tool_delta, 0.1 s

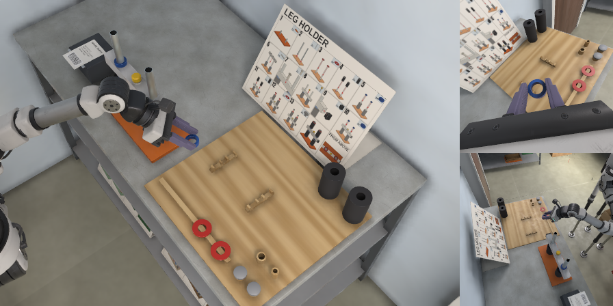R -97 1045 739, 74 67 -6, -8 0 -100, 34. Camera 2039, 0 83 55, 100 0 0

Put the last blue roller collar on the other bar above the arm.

R509467455501500499491
